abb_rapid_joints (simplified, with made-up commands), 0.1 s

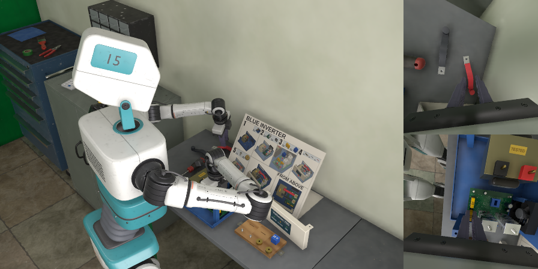R joints 71 34 -91 118 -110 87 -15, 350 -104 54, 1 -1 -100, 98 17 1, 8. L joints 61 23 -58 67 -139 89 159, 631 234 65, 26 18 -95, 78 54 31, 29. Torso joints 378. Base. Camera -339 -1123 1285, 43 69 -58, 84 -55 -4
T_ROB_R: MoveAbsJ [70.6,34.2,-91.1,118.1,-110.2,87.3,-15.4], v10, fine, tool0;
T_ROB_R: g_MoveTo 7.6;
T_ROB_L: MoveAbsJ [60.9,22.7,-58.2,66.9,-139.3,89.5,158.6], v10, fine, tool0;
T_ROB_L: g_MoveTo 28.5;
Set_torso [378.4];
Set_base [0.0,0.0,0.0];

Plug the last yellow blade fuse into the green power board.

T_ROB_R: MoveAbsJ [69.5,34.1,-92.0,117.1,-111.5,86.0,-15.9], v60, fine, tool0;
T_ROB_R: g_MoveTo 0.0;
T_ROB_L: MoveAbsJ [61.1,22.4,-58.2,66.3,-139.3,89.4,158.3], v30, fine, tool0;
Set_torso [377.2];
Set_base [-0.2,0.0,0.0];
